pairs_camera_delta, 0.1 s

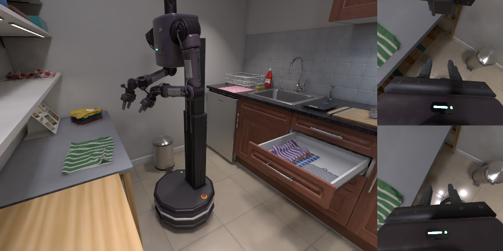R -495 -143 1429, -39 78 49, 47 -30 83, 39. L -348 -115 1362, -59 59 55, 47 -30 83, 39. Base. Camera 1356, -2 -92 -39

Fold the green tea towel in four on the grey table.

R: position x=-2 y=+1 z=+1 rotation rx=-0.1 ry=+0.1 rz=-0.1 | L: position x=-1 y=+0 z=+1 rotation rx=-0.1 ry=+0.1 rz=-0.1 | base forward=+5 left=-20 turn_left=+3.2
